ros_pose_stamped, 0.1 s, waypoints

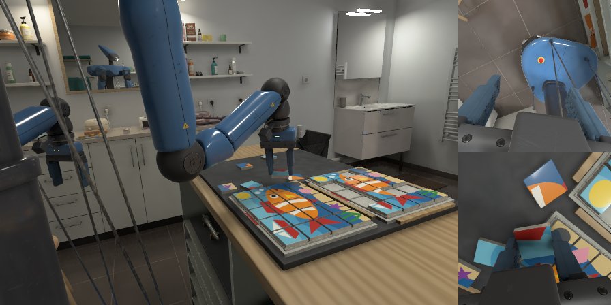R 357 -416 928, 7 -6 -100, -11 -99 5, 47. L 235 217 911, 0 0 -100, 0 -100 0, 94. Base. Camera -368 -460 1172, 93 25 -25, 25 -97 -6
right_pose: {position: {x: 0.3574, y: -0.4158, z: 0.9282}, orientation: {x: 0.998, y: -0.052, z: 0.038, w: 0.028}}
right_gripper: {position: 0.0469}
left_pose: {position: {x: 0.2349, y: 0.2168, z: 0.9111}, orientation: {x: 1.000, y: -0.001, z: 0.000, w: 0.002}}
left_gripper: {position: 0.0940}
base: {forward: 0.0000, left: 0.0000, turn_left: 0.000}

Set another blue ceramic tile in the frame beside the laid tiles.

right_pose: {position: {x: 0.3455, y: -0.4685, z: 0.9275}, orientation: {x: 0.982, y: -0.184, z: 0.028, w: 0.035}}
right_gripper: {position: 0.0359}
left_pose: {position: {x: 0.2351, y: 0.2168, z: 0.9112}, orientation: {x: 1.000, y: -0.001, z: 0.000, w: 0.002}}
base: {forward: -0.0002, left: -0.0001, turn_left: 0.000}
